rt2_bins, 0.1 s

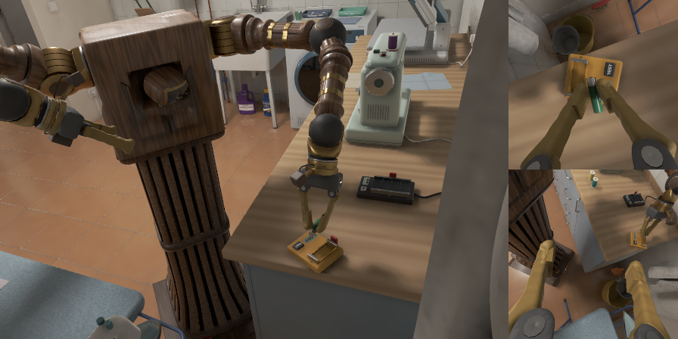R 383 -135 303, -14 74 -66, 97 24 7, 100. L 591 208 72, 24 -31 -92, -77 -64 1, 12. Camera 1167 -104 641, -80 26 -53, 38 92 -12

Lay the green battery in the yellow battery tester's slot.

0 128 128 128 128 128 128 0 134 128 127 129 129 114 254
